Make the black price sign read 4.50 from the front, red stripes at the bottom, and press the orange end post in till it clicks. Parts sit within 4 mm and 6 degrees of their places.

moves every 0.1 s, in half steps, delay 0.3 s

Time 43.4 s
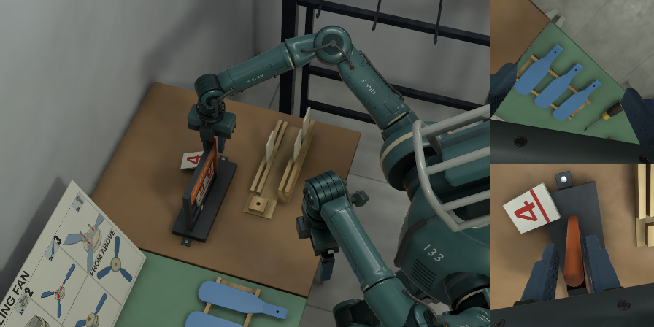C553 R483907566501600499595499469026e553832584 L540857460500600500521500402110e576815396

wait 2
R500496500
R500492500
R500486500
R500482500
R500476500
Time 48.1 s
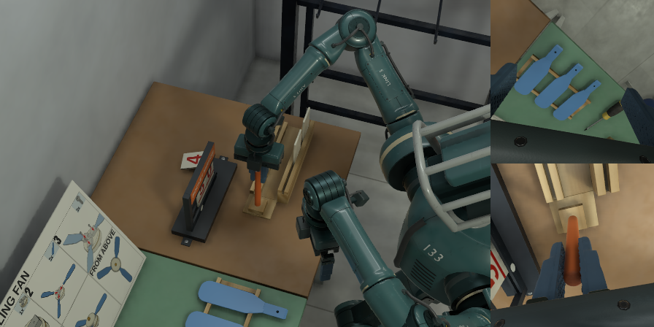C553 R512906542500600498595500469015e565824588 L540857460500600500521500402110e576816397

hold
hold
hold
R498498496500500500522
R488478477501500502500
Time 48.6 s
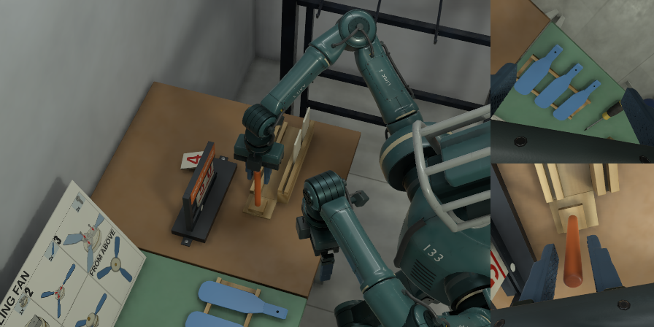C553 R512906542500600498595500469034e565824589 L540857460500600500521500402110e576816396

R475460457501498506500
R454460459507498517500e482474462
R435470471510498528500e481478463
R423480481511498535500e476492472
R418486486511496535500e471508483
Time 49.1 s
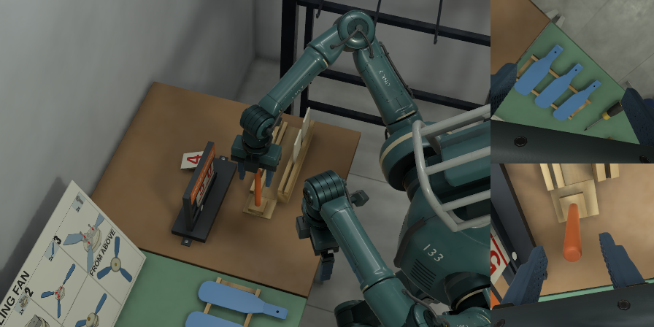C553 R509902537498600499595502470056e563821585 L540857460500600500521500402110e576816397

R418492489511496535500e469518487
R418494489512498537500e466524486
R418502490512498537500e462530488
R424506492510496533500e463530490
R454506494506498520500e478520496
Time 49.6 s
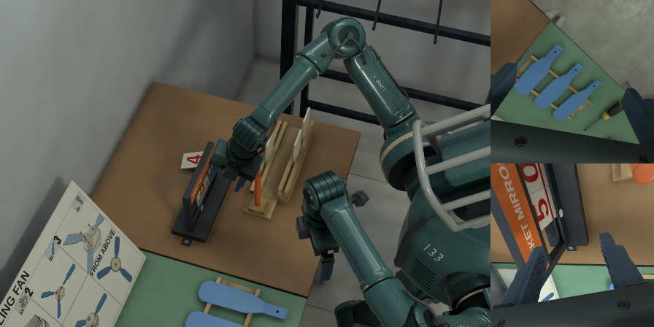C553 R489896531469595508591532474056e556821577 L540857460500600500521500402110e576815396

R484502499502500508500
hold
hold
hold
hold
